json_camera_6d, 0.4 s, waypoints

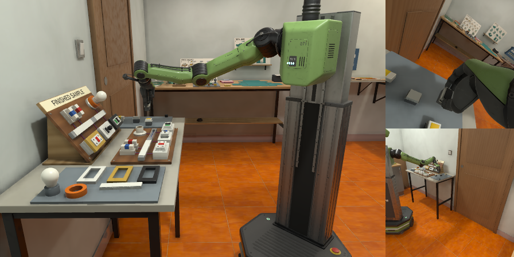R -241 -134 1466, 1 92 38, 13 -38 92, 26, tips 15 26 124, 23 67 125, 7 67 125, -10 41 57. Base. Camera 1200, -1 -96 -28
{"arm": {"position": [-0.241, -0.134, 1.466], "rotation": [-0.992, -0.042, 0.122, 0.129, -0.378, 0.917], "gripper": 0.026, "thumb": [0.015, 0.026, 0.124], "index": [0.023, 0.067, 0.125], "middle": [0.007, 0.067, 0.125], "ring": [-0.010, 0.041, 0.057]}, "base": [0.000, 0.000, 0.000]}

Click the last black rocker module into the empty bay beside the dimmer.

{"arm": {"position": [-0.234, -0.122, 1.426], "rotation": [-0.943, 0.166, -0.288, -0.332, -0.464, 0.822], "gripper": 0.011, "thumb": [0.017, 0.051, 0.116], "index": [0.022, 0.055, 0.121], "middle": [0.006, 0.054, 0.120], "ring": [-0.010, 0.042, 0.056]}, "base": [0.000, 0.000, 0.001]}
